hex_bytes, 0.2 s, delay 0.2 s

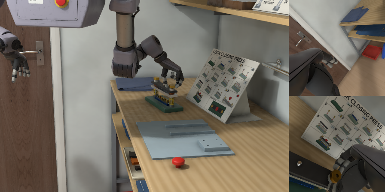R 135 463 1854, 0 100 -2, 98 0 21, 32, tips 15 24 124, 23 71 126, 5 70 125, -12 43 56, -28 40 51. L -554 415 1776, 0 100 0, -21 0 -98, 96, tips 15 12 123, 26 -105 124, 5 -106 125, -16 -106 122, -40 -102 103. Base. Camera 589, 0 27 96, 100 -1 0

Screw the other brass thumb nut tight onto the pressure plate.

7F67FB7FD7F87FD2E1A658008008008008008008008008008007E98438057EB837800800800800800800000800800800800800800800800800800800800800800800800800800
